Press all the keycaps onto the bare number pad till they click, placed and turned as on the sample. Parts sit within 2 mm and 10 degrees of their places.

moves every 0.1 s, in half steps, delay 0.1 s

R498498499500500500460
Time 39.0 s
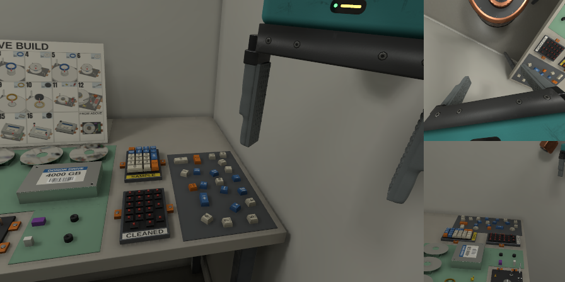C527 R523528296500600500420500560110

R480508514500496500460
R454524538500490500460
R444546577500480500460
R457568618500472500460
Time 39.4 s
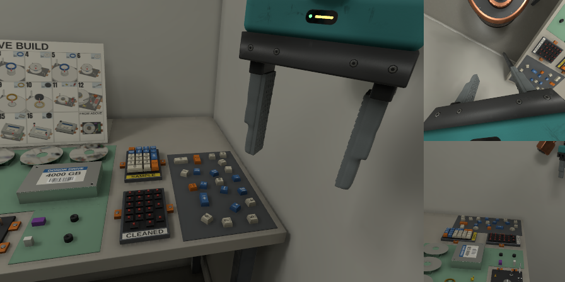C527 R519530299500600500418500557060

R474584646502466501475
R480592654502464501500
R475592644502464501500
R466592632502462501500
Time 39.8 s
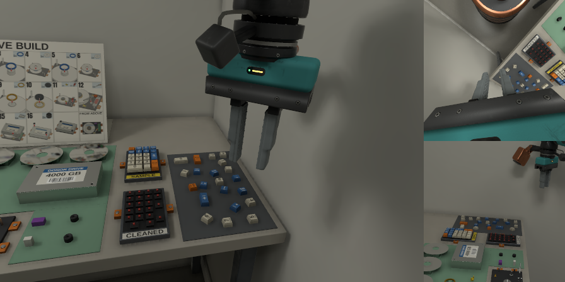C527 R514544323500600499408500540025

R464592621502462501500
R465594613502462501500
R468592603502464501500
R472592594502464501500
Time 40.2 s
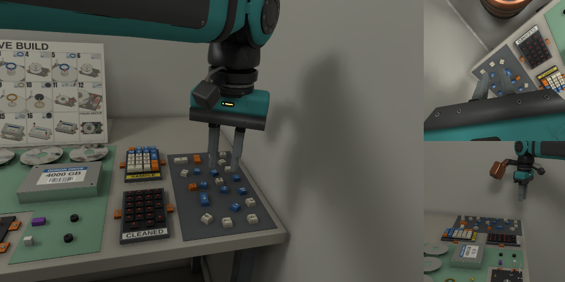C527 R508561344500600499402500518025

R473592584502462501500
R475592574502462501500
R480586561502466501500
R485572546502472501500
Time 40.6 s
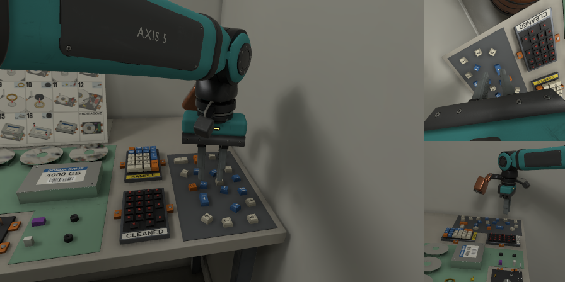C527 R504575357500600499400500499025

R492550529502480501500
R495530513
hold
hold
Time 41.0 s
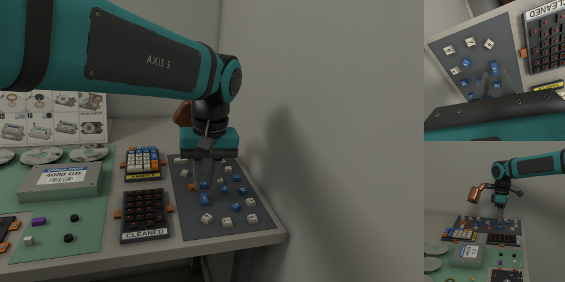C527 R502586364500600500401500485025

hold
R499498497
hold
hold
R500496496
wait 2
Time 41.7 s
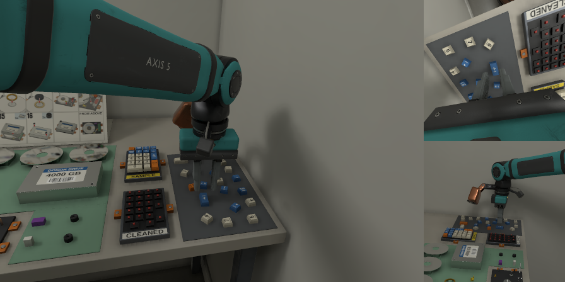C527 R502586364500600500401500485025

hold
R498500499
R498514499501498498500
R499528497
R499536497
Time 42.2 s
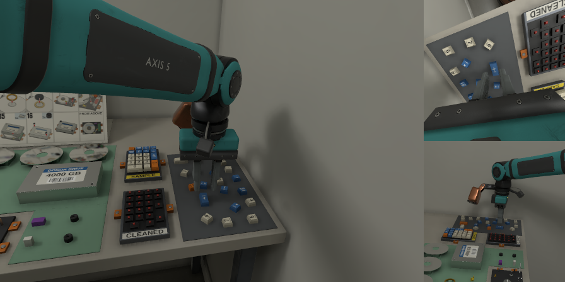C527 R502586364500600500401500485025

R499534497
R499524497
R500514500
R501506498
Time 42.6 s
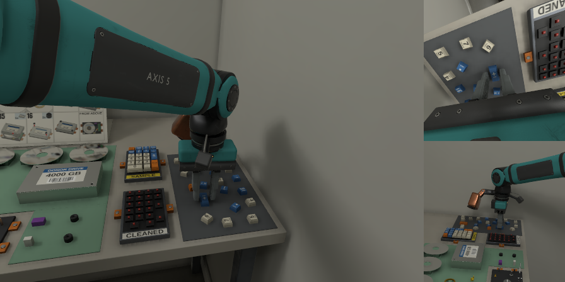C527 R502593364500600500401500484025

hold
hold
hold
R498498499500500500475
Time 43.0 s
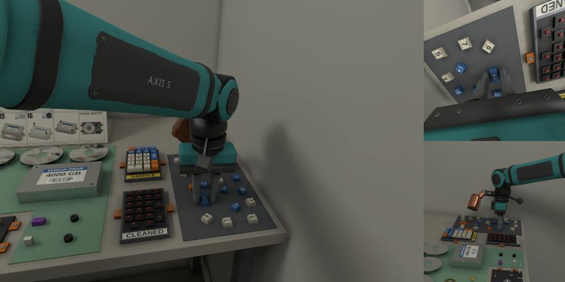C527 R502594364501600500401501484025

hold
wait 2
R499496497
R499482497
R499464497500506500500
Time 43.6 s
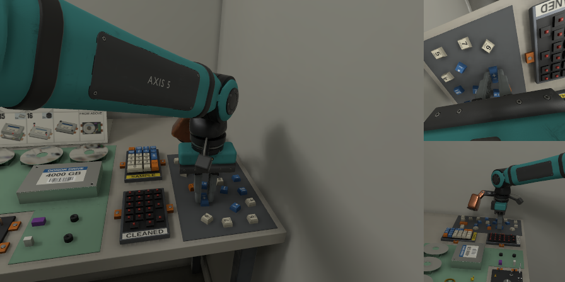C527 R502594364501600500401500484016

R491446495500538500500
R482440491500576500500
R473456488500608500500
R465476485502622501500
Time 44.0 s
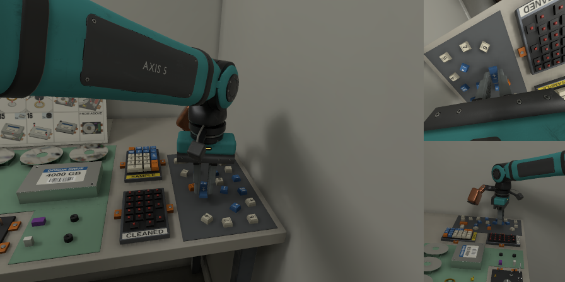C527 R501586363500600500400500503016

R463492484502628501500
R461496484500628500500
R462498482500628500500
R462498482500628500500
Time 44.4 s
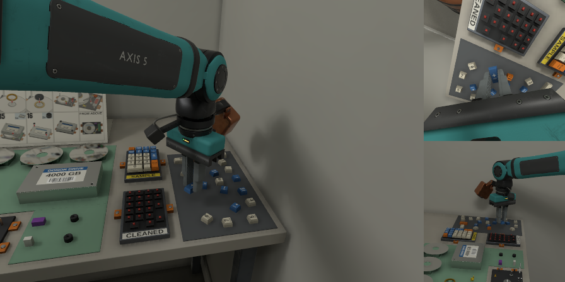C527 R495584361500600500429500570016

R461498484500630500500
R461498484500632500500
R463498484500632500500
R464496482500630500500
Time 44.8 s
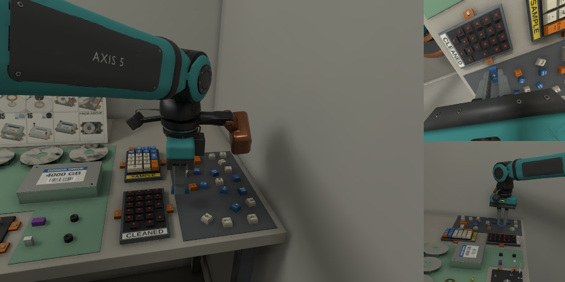C527 R489584358500600500499500600016

R463498484499630502500
R465498485499630502500
R469502486499622502500
R476508489500608500500
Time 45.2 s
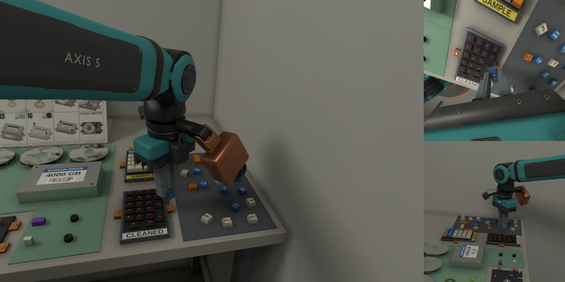C527 R483584356500600500563500578016

R484512492500580500500
R493510495500546500500
hold
hold
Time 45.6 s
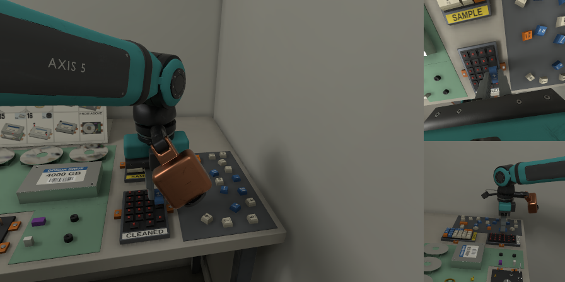C527 R479586354501600500596499526016

hold
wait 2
R499508497
R499518497500502500500
R498522499
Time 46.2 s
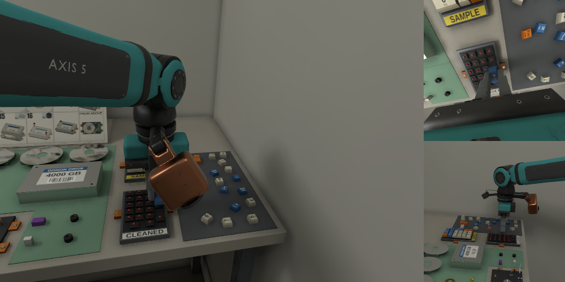C527 R479586354500600500597500524016

R500516500
R500508500
hold
R499500497
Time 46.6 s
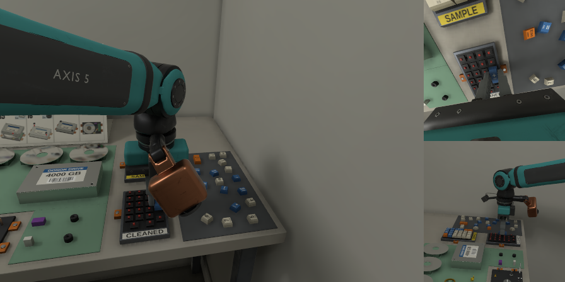C527 R479589354500600500597500524016

hold
hold
R499498497500500500510
R499498497500500500509
hold
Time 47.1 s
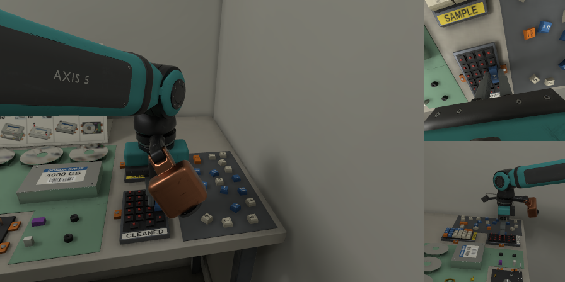C527 R479590354500600500597500524026

hold
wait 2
R501484498
R503472499
R516474502
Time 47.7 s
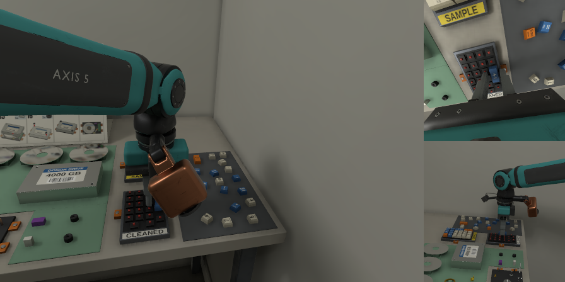C527 R479589354500600500597500524025

R528486504
R528504504
R516514502
R504522500
